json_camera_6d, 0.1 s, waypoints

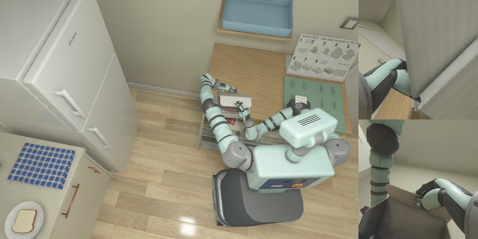R 341 -86 1378, -53 -71 47, 1 -56 -83, 0, tips 12 42 101, 19 52 104, 3 54 106. L 335 -172 1557, 43 45 78, -89 9 44, 80, tips 13 7 104, 18 -86 105, 3 -86 105. Base. Camera 2250, -1 -44 -90
{"right": {"position": [0.341, -0.086, 1.378], "rotation": [-0.849, 0.434, -0.301, 0.009, -0.557, -0.830], "gripper": 0.000, "thumb": [0.012, 0.042, 0.101], "index": [0.019, 0.052, 0.104], "middle": [0.003, 0.054, 0.106]}, "left": {"position": [0.335, -0.172, 1.557], "rotation": [-0.126, 0.891, -0.436, -0.893, 0.090, 0.441], "gripper": 0.080, "thumb": [0.013, 0.007, 0.104], "index": [0.018, -0.086, 0.105], "middle": [0.003, -0.086, 0.105]}, "base": [0.000, 0.000, 0.000]}

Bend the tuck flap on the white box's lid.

{"right": {"position": [0.336, -0.080, 1.370], "rotation": [-0.850, 0.429, -0.305, 0.007, -0.570, -0.822], "gripper": 0.003, "thumb": [0.011, 0.040, 0.101], "index": [0.019, 0.054, 0.104], "middle": [0.003, 0.057, 0.106]}, "left": {"position": [0.335, -0.171, 1.558], "rotation": [-0.123, 0.892, -0.436, -0.893, 0.092, 0.440], "gripper": 0.079, "thumb": [0.013, 0.006, 0.104], "index": [0.018, -0.085, 0.105], "middle": [0.003, -0.086, 0.105]}, "base": [0.000, 0.000, 0.001]}
